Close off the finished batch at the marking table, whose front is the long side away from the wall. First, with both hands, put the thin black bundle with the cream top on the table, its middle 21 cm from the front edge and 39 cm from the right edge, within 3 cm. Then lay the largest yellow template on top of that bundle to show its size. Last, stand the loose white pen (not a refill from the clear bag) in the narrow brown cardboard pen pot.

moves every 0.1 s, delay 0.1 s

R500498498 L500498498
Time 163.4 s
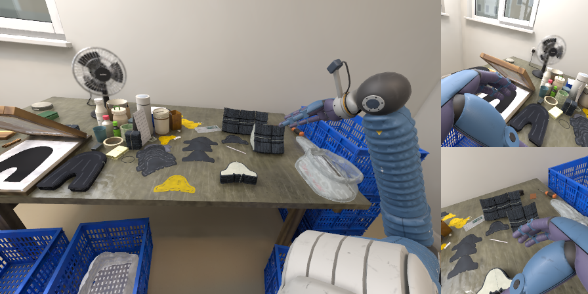C531 R555550383426562527547519586116t515473639i523611642m506611642r489611637e646616322 L382550320540558572583510445116t515527639i523389642m506389642r489389637e351623203

R501501501501500500500t500503501i500496500m500496500r500496500e504501491 L503499500t500497501i500504500m500504500r500504500
R503505505503499500500t500506502i500493500m500493500r500493500e510501478 L508502504501501499500t500494502i500507500m500507500r500507500
R506513512505499500500t500509502i500490500m500490500r500490500e509510468 L516505509501503499500t500491502i500510500m500510500r500510500
R508522518508499500500t500510501i500490500m500489500r500489500e500525464 L525509515502505498500t500490501i500511500m500511500r500511500
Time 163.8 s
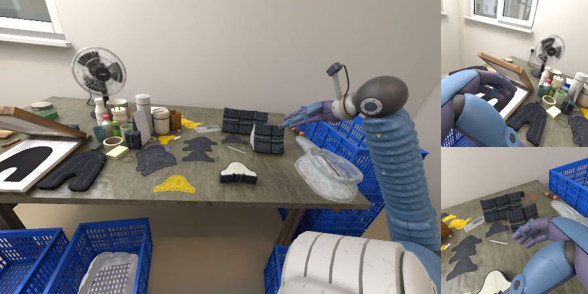C531 R556553386426561529546516587110t515479641i523604642m506604642r489605637e648617315 L385552323542557571582510444110t515521641i523396642m506396642r490395637e353625206

R510532523511498500500t500509503i500489500m500489500r500489500e490539459 L533512520502506497500t500491503i500511500m500511500r500511500
R510540526513497500500t500509501i500489500m500489500r500489500e484549454 L538516524502506497500t500491501i500511500m500511500r500511500
R509545524515497501500t500512501i500489500m500489500r500489500e476553450 L541516526503507497500t500489500i500511500m500511500r500511500
R506549520516497501500t500512500i500490500m500489500r500490500 L542516527503507496500t500488500i500510500m500510500r500510500
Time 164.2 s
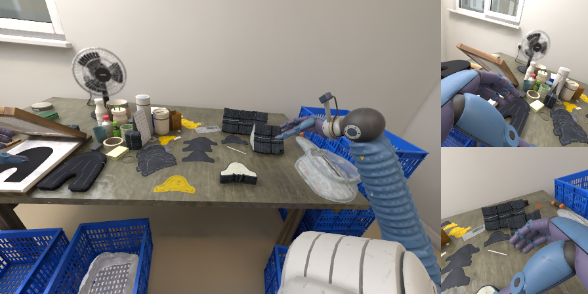C531 R560569398424555536542500591083t515492643i523590642m506590642r490590637e642635296 L401558333550553568577509437083t515508643i523410642m506410642r490410637e360632214

R503551513516498500500t500508504i500497500m500499500r500497500 L542516526503507496500t500492504i500504500m500501500r500503500
R499553507515498500500t499492501m500499500r500499500 L542516526503507496500t499507501m500501500r500501500
R496552498513498501500t500494498i500498500m500498500r500498500 L542516527503507496500t500505498i500502500m500502500r500502500e522515518
R495550488510498501500t500500496 L543517527503507496500t500500496m500504500e509504511
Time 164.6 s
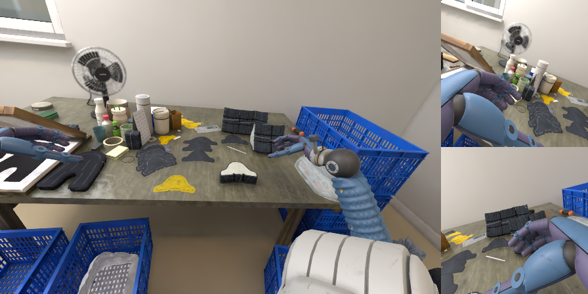C531 R560592402423546543539481590080t514490644i523586642m506586642r490586637e627654273 L420565345560547565570507429080t514509644i523415642m506414642r490414637e370639224

R495543481507499500500t500509498 L542516526503507497500t500491499e505499509
R495535478t500510502i500494499m500497499 L542516526503507497500t500485503i499509499m500504499e501495510
R496525481501500500500t501525505i499484498m500492499 L543516527503507496500t500502499i501500500m500501500e496490510
R497517486t501500500i500501500m500501500 L542518528503507496500t500503499i500498500e500493513
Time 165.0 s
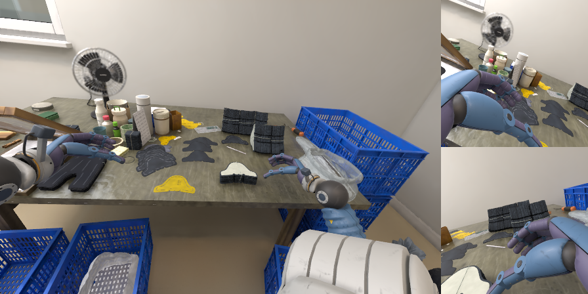C531 R558608395422543546538475589060t515503645i523577641m506580641r490584637e617661252 L439573357569541560563507423063t515498644i523422642m506419642r490416637e371636228

R499508492t500496498m500503501 L541517528503507496500t500502499e513503518
L542517527503508496500m500499500
L542516527503507497500
L542516527503507497500t500499500
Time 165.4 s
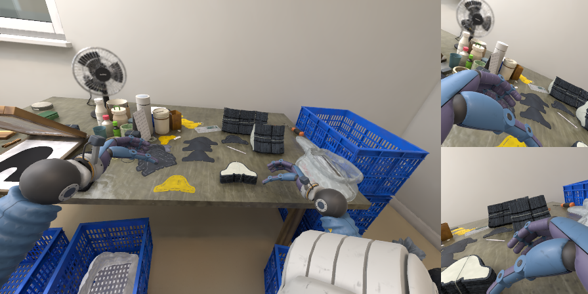C531 R558610393422543546538475589068t515500643i523583642m506583642r490584637e616661248 L457580369577535553554507416068t515501643i523417642m506417642r490416637e379639237

L542516527503507496500e528510521
L542516527503507496500e527507521
L542517526503507497500e528506521
L542518526503506497500e524503521
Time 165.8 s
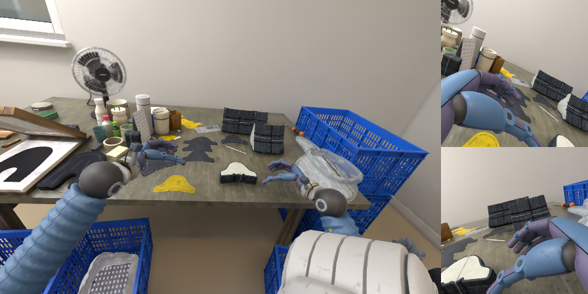C531 R557610393422543546538475589068t515500643i523583642m506583642r490584637e615661248 L475588381584529545545508411068t515500643i523417642m506417642r490416637e390642246

R500498498 L541520524502505497500e508490520
L540523521502504497500e495479520
L535525516501503498500e493478517
L530526511e498484514
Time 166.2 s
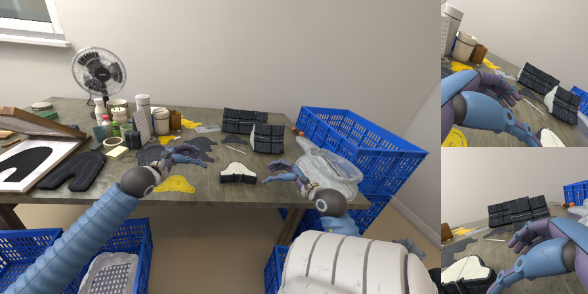C531 R557610392422543546538475589068t515500643i523583642m506583642r490584637e615661247 L492598390588524540539509408068t515500643i523417642m506417642r490416637e391636254

L522520506e499488511
L515514503e498490508
L508508501e498493505
hold
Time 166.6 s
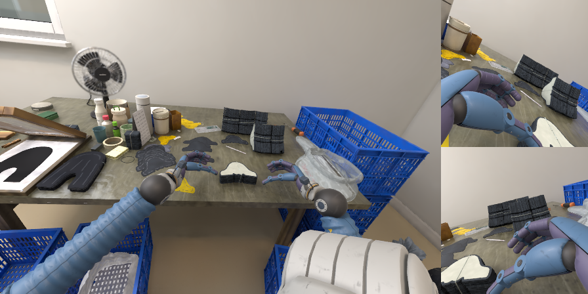C531 R557610392422543546538475589068t515500643i523583642m506583642r490584637e615661247 L500606392588524540539508408068t515500643i523417642m506417642r490416637e390632257

hold
R500498499
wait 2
R500497498 L500496498
R500496498 L500496497501500500500
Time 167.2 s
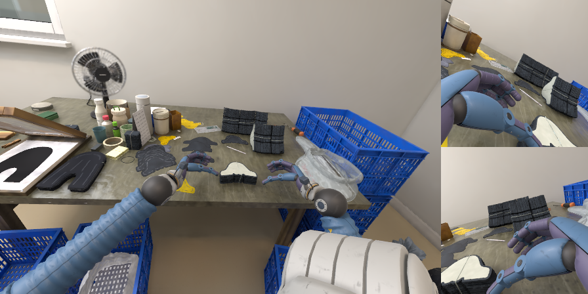C531 R557610392422543546538475589068t515500643i523583642m506583642r490584637e615661247 L500606392588524540539508408068t515500643i523417642m506417642r490416637e390632257

hold
hold
hold
R497500499500499498500t500503500i500497500m500497499r500497500 L502502499t500497500i500503500m500503500r500503500e499497503
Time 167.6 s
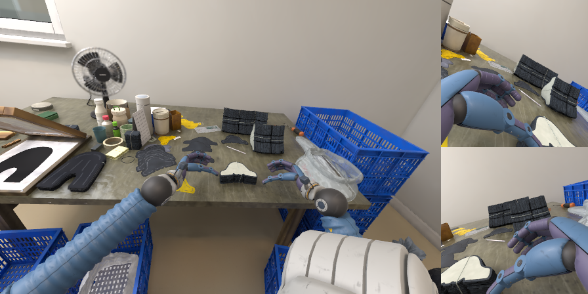C531 R557610392422543546538475589068t515500643i523583642m506583642r490584637e615661248 L500605392588524540539509409068t515500643i523417642m506417642r490416637e390632257

R492501499501499496500t500503501i500498500m500499500r500494500 L504506499500501500500t500497501i500502500m500501500r500506500e498495503
R487504500501500494500t500508502i500496500m500497500r500494500 L507511500t500493502i500504500m500502500r500506500e499495504
R484506502500500494500t500502500i500498500m500498500r500499500 L511514500t500498500i500502500m500502500r500501500e502496506
R482509504500500494500t500503500i500495500m500495500r500498500 L515516502t500497500i500505500m500505500r500502500e505497508
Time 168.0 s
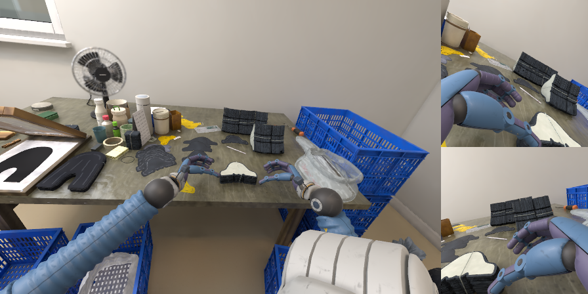C531 R552612393425549545535472589059t515506644i523579642m506580642r490578637e615662250 L503610392589524539538509408060t515495644i523421642m506419642r490422637e389630258

R481510506501500495500i500498500m500499500 L517516504t500501499i500501500m500501500e507496509
R483510506t500508501i500495499m500497499 L516513504t500494501i500504499m500502499e507494510
R487508506t500501500i500499500m500498500 L513508504t500499500i500501500m500502500e506493510
R492506504 L509505503t500495501i500503500m500502500e504493509
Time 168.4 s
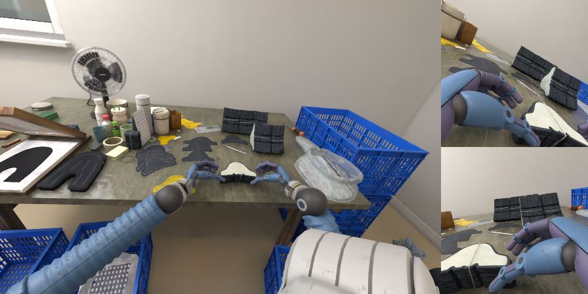C531 R545617396427552546534470589051t515510644i523575642m506577642r490577638e609666254 L509616394589524539538509408053t515492644i523424641m506423641r490423638e391628262

R495503502 L506502501t500501500i500500501e502494507
R497500500 L503500500e502497504
Lt500503499
hold
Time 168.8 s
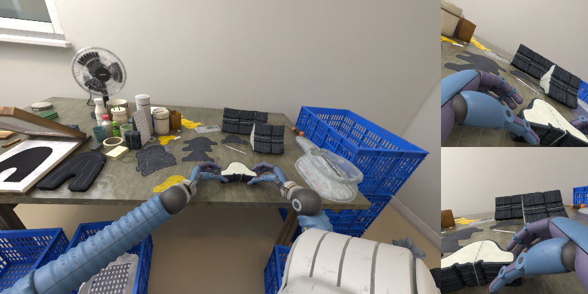C531 R544619397427552546534470589053t515507644i523576642m506576642r490577638e608667255 L511618395589524540538509408054t515493644i523424642m506424642r490423637e392627263

Rt500502500i500498500m500498500r500498500 Lt500499500i500502500m500501500r500502500
Rt500505500i500495500m500495500r500495500 Lt500495500i500505499m500505500r500505500
Rr500495500 Li500505499r500505500
Rt500505500i500495500m500495500r500495500 Lt500495500i500505500m500505500r500505500
Rt499500500i500500501m500495500r500495500 Lt500495500i500504500m500505500r500505500
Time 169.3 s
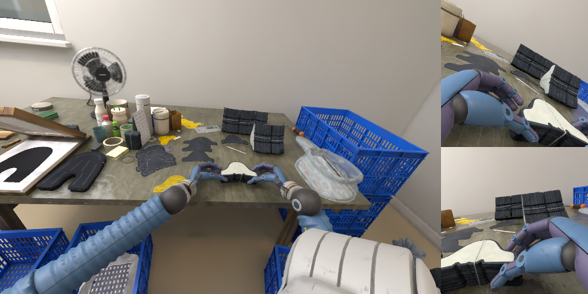C531 R544619397428552546534470589043t515513644i523572642m506571642r490571637e608667255 L511618395589524540539509408043t515488644i523430642m506429642r490429637e392627263

Ri500501500m500495500r500495500 Lt499500500i500504500r500505500
Rt500502500i500498499m500500499r500495500 Lt500501500i500504500m500505500r500505500
Rt500509501i500495499m500500499 Li500504500m500505500r500505500
Rt501514501i499493498m500499499 Li500504500r500505500
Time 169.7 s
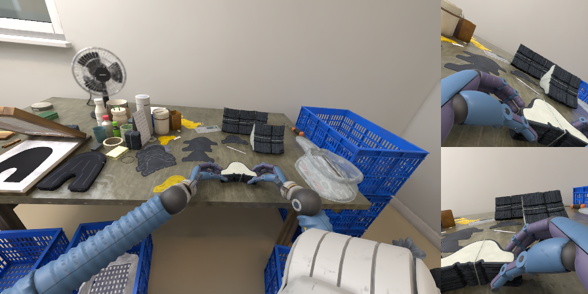C531 R544619397428552546534470589042t515513644i523572642m506570642r490565637e608667255 L511618395589524540539509408038t515487644i523434642m506435642r490435637e392627263

Rt501515501i499492498m500496499 Li500504500m500505500r500505500
Rt501512501i499491498 Li500504500m500504500r500505500
Ri499490498m500494499r500499500 Li500499500m500505500r500505500
Lm500505500r500505500
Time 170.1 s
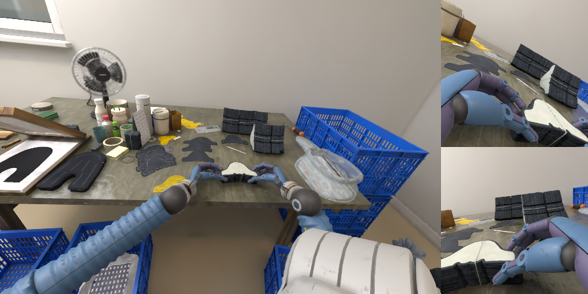C531 R544619397428552546534469589036t515519645i523571642m506569642r490565638e608667254 L511617395589524540539509408034t515488644i523438642m506440642r490441638e392627263

Ri499490498 Li501500500m500499500r500502500
Lt500494501i500504500m500500499
Lt500488501i499507498m500501499
Lt500491501i499505499
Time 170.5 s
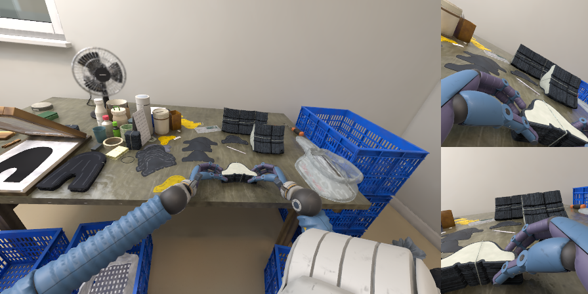C531 R544619397428552546534469589035t515519645i523570642m506568642r490565638e608667254 L511618395589524540539509408031t515486645i523438642m506440641r490443638e392627263

R500493499 L500493499i499505499m500503500r500501500
R500487499 L501487498t500493501i499506499m500504499
R500484499 L501483498t500491501i499507498m500504499r500502500e495487508
R500484498 L500484498t500489501m500504499e494483508
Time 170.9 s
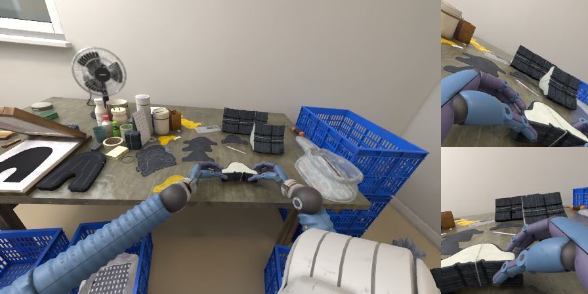C531 R544615397428552546534470589033t515520646i523569642m506567642r490564638e609667257 L511614395589524540539509408029t515484645i522439642m506441642r490444638e390624264

R500489498 L500489499i500507498e496488506
Rt501510500i499491498m500496499r500499500 Lt500488500i500508497m500504498e500495503
R500498499
hold
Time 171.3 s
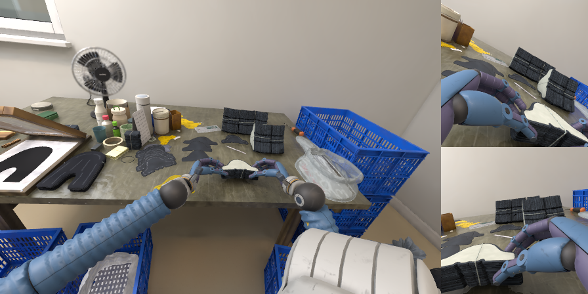C531 R544613396428552546534470589031t516521646i523568642m506566642r490564638e610666259 L511611395589524540539509408027t515483645i523440642m506442642r490445637e389621265

hold
hold
R505497501 L505497501
R511496505 L511496505
R521495510 L521496510
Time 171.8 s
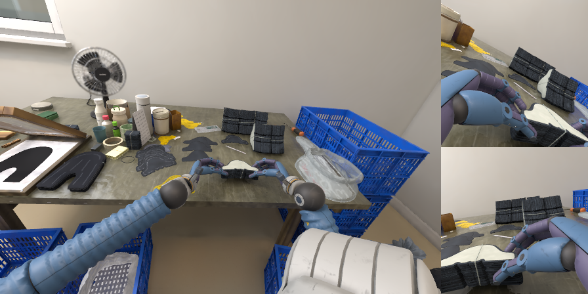C531 R545613397428552546534470589030t516521646i522568642m506566642r490563638e612665260 L512611396589524540539509408027t516483645i523440642m506442641r490445637e391621267

R529495515 L529495514
R536497519e523485507 L536497519e535499524
R541499521500500500500e522484507 L540499521
R541502521 L540502521
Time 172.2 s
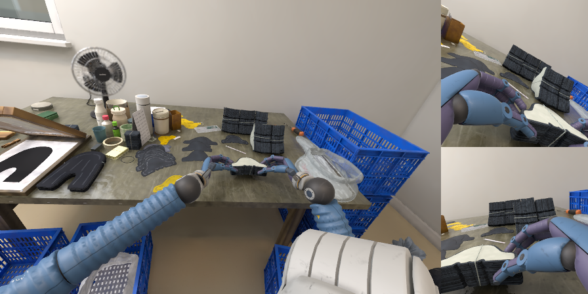C531 R558612405427552545534470589030t516521646i522567642m506566642r490563638e621659262 L525611403589524539538509408026t516483645i523440642m506442641r490445637e404621276

R537505519 L537505519
R531508515t499508499i500493498r500499500 L531507516
R525508512 L524508512e530502511
R516506508 L516507507t498490500i499507498m500504499e520499508
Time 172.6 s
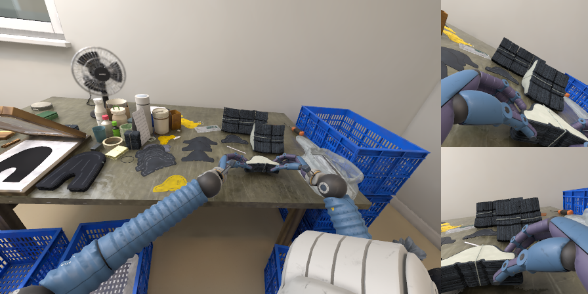C531 R573615412427552545534470589031t515521645i523568642m506566642r490563638e627654262 L540614411589524539538509408026t516482645i523440642m506442641r490445637e419623281

R509505504 L509506504e512497506
R504503501 L503503501e506496504
R501502499t501507501i499495499m500498500r500498499 L501502500t500492500i499505498m500503499e502495504
Rt500502500i500498500m500499500r500499500 L500501499t500497501i500501500m500501500
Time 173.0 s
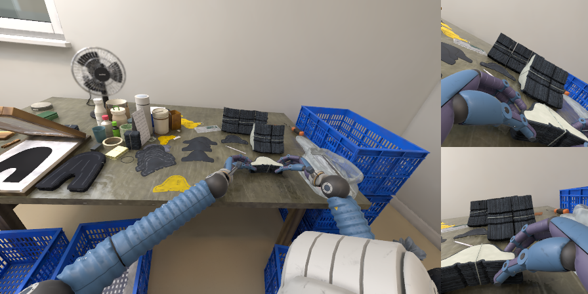C531 R576618415428552546534470589031t514520645i523567642m506566642r490563638e627653261 L543617413589524540539509408026t514483644i523441642m506442642r490445637e421621283

R500500499t501500500i500501500m500500499r500501500 Lt501500500i500499500m500499500
Rt501500500m500501500 Lt501501500i500499500r500499500
R500498499t501500500i500501500r500501500 Li500499500r500498500
Ri500501500m500501500r500501500 Lt500501500i500499500m500499500
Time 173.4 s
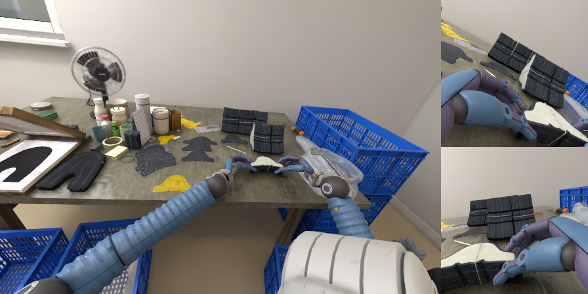C531 R576619415428552546534470589036t514518645i523569642m506568642r490564638e627653261 L543617413589524540539509408030t515485644i523439642m506440642r490445638e421621283

Rt500498500i500503500m500503500r500503500 Lt500503500i500497500m500497500r500496500
Rt500492500i499507500m500507500r500508500 Lt501507500i500490500m500490500r500491500
Rt501486499i499510500m500510500r500512500 Lt501510499i500488500m500486500r500485500
Rt501489499i500507500m500507500 Lt500510499i500488500m500486500r500484500
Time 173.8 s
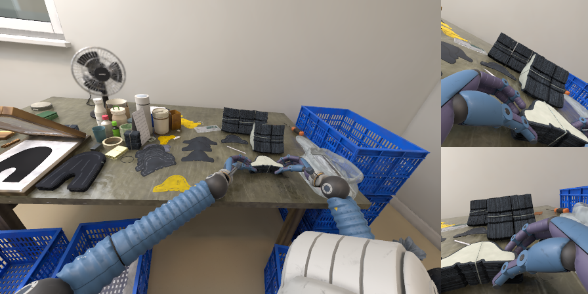C531 R576619415428552545534470589046t514513645i523574642m506573642r490570638e627653261 L543617413589524540539509408041t515489644i523432642m506434642r490438638e420621283

Rt500495499i500502500m500502500 Lt500505499m500492500r500487500
Ri500498500 Lt500501500
L499497498i500498500m500498500r500496500
L495494496
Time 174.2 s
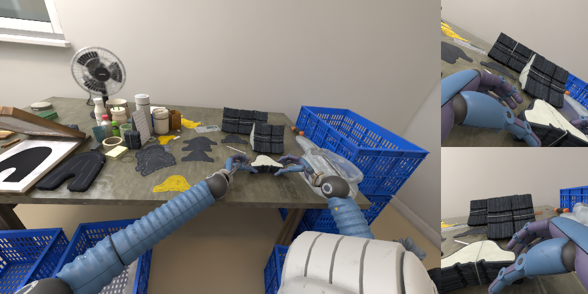C531 R576619415428552545534470589057t515505643i523578642m506577642r490577638e628653261 L543617413589524540539509408058t515496643i523423642m506423642r490423638e420621283

L490491494
L484487492
L480485490
L482486491
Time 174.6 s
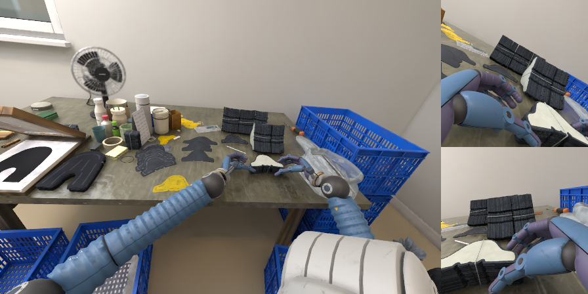C531 R576619415428552545534470589057t515505643i523577642m506577642r490577638e628653261 L538614411589524540539509408059t515496644i523422642m506422642r490421638e413619281

L487489493
L493493496
hold
hold
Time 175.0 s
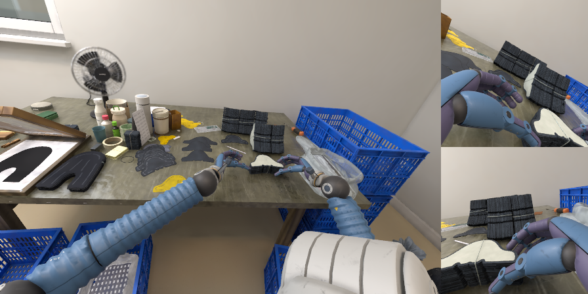C531 R576619415428552545534470589057t515505643i523577642m506577642r490577638e628653261 L533611409589524540539509408059t515496644i523422642m506422642r490421638e409618280

hold
Le501495503
hold
R500499499e497498500 L500499498e504496500
Re496496498 Le506497498
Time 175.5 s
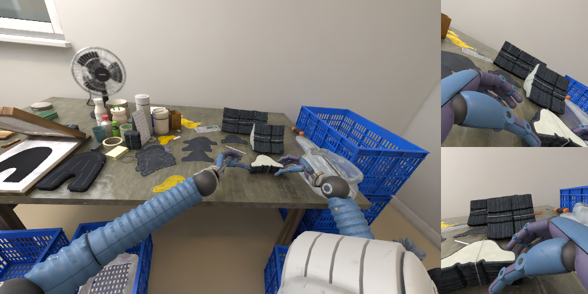C531 R576619415428552545534470589057t515505643i523577642m506577642r490577638e627653261 L533611409589524540539509408059t515496644i523422642m506422642r490421638e409617280

Re496493497 Le507495497
Re496492497 Le508495497
Re496491496 L500499499e508493496
Re495489495 Le509492495
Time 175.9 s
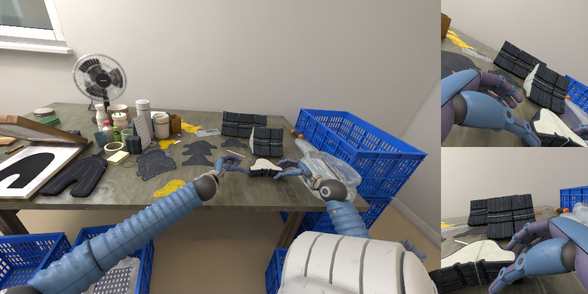C530 R575624416427552545534470589057t515505643i523577642m506577642r490577638e624655261 L531616410589524540539509408059t515496644i523422642m506422642r490421638e409620280

Re495488495 Le510492495
Re495486495 Le511491494
Re494485494 Le511490494
Re494484494 Le512489493
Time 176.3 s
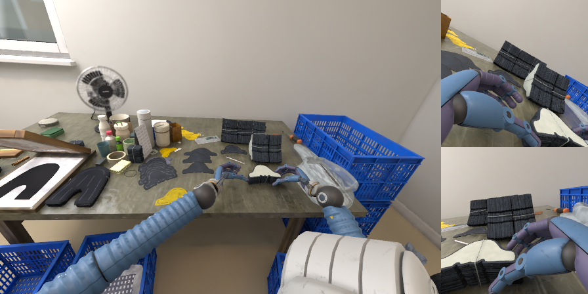C529 R572633418427552545534470589057t515505643i523577642m506577642r490577638e619658260 L529625412589524540539509408059t515496644i523422642m506422642r490421638e409624279

Re495483494 Le512490493
Re496483495 Le513490494
Re496483495 Le512490494
Re496482496 Le513490494
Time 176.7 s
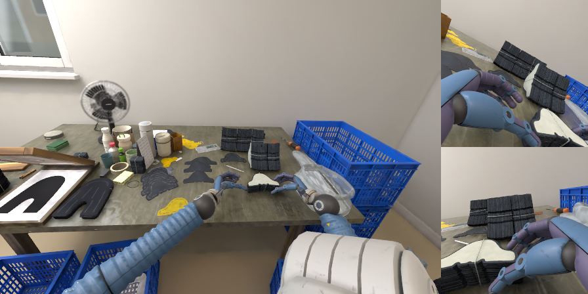C528 R569643421427552545534470589057t515505643i523577642m506577642r490577638e614661260 L526635414589524540539509408059t515496644i523422642m506422642r490421638e411630277

Re497481496 Le513489494
Re497481496 Le513489495
Re497481496 Le513489495
Re498480497 Le514489495
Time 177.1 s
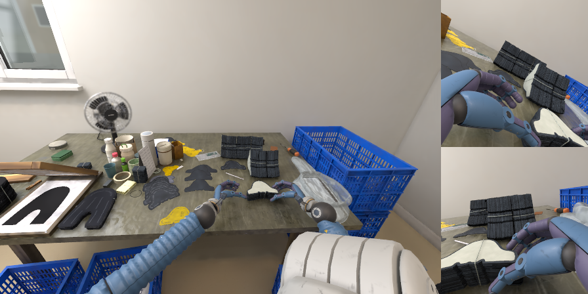C527 R567652422427552545534470589057t515505643i523577642m506577642r490577638e611663259 L524645416588524540539509408059t515496644i523422642m506422642r490421638e413635275

Re499479497 L500498499e514488495
Re499481498 Le513489496
R500498498e499484499 Le512491497
Re500487500 L500498498e510493498
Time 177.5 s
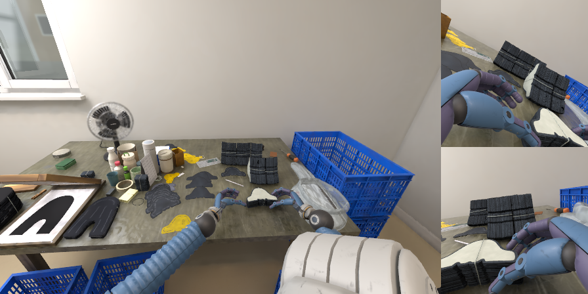C527 R566662423427552545534470589057t515505643i523577642m506577642r490577638e608664258 L523654417588524540539509408059t515496644i523422642m506422642r490421638e415640274

Re500489501 Le509494499
L500497499
R500497499e501494502 Le507496501
Re501495502
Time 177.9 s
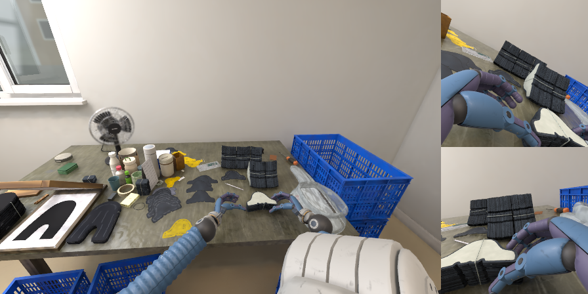C527 R566666424427552545534470589057t515505643i523577642m506577642r490577638e608665258 L522658418588524540539509408059t515496644i523422642m506422642r490421638e417642273

hold
hold
hold
hold
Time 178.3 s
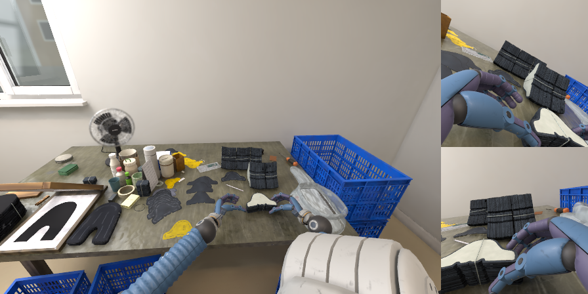C527 R565667424427552545534470589057t515505643i523577642m506577642r490577638e607665258 L522659418588524540539509408059t515496644i523422642m506422642r490421638e417643273

hold
R500492499t500498500i500502500m500502500r500502499 L495495497t500499500i500501500m500501500r500501500
R500487499 L490494494t500497501i499502500r500504500
R501480497r500502500 L482492491500501502500t500499500r500501500
